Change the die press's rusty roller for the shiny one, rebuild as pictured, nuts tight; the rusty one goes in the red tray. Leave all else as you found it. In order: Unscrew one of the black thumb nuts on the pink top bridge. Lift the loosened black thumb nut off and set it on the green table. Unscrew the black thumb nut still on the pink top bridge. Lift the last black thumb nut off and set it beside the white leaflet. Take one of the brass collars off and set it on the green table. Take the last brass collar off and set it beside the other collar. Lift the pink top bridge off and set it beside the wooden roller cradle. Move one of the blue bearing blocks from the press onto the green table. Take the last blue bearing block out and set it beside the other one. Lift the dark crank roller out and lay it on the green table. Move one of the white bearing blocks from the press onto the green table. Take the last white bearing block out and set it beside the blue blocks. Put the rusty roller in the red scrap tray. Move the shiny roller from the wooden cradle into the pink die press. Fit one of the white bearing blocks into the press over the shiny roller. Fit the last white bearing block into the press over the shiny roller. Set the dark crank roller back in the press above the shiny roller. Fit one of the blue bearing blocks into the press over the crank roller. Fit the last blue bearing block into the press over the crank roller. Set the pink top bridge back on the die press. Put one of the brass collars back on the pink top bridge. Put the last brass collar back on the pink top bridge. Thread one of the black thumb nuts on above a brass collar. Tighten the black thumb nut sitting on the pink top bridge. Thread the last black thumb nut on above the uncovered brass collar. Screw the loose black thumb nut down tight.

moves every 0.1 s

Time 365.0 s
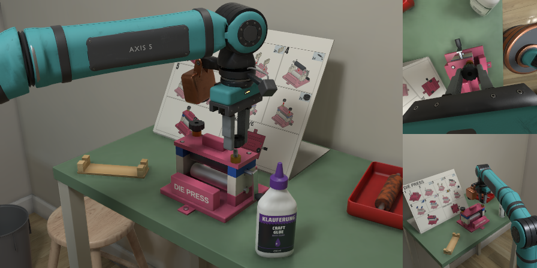C524 R516609477500600500435500424033

hold
R499500499
R499501499
R499503499
R498504500
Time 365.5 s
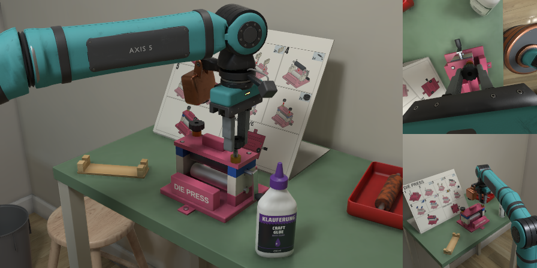C524 R516610477500600500435500424033

R498504500
R498505500
R498505499
R499505499
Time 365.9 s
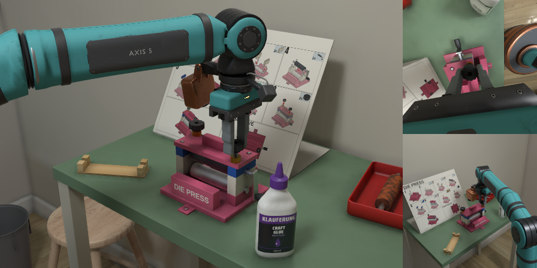C524 R516612477500600500435500424033

R499505499
R499504500
hold
hold
